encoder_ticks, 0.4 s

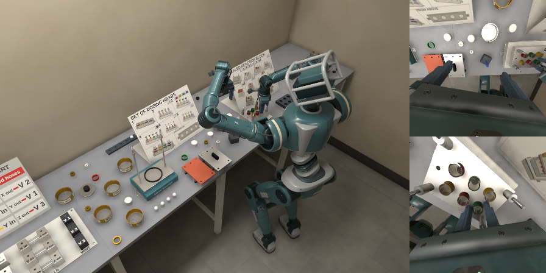R joints 105 17 -102 105 102 -80 21, 385 -9 921, 0 -1 -100, 91 -42 0, 28. L joints 145 60 -117 108 -59 103 -135, 373 295 1110, 0 -1 -100, 0 -100 1, 110. Torso joints 330. Base. Camera -699 965 2094, 62 -33 -71, -47 -88 0
3244,2242,891,3245,3213,1140,2282,28,3697,2733,718,3273,1380,3219,509,110,330,0,0,2048

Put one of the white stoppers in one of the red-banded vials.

3264,2243,895,3243,3234,1135,2277,27,3703,2733,708,3277,1381,3213,588,70,331,0,0,2048
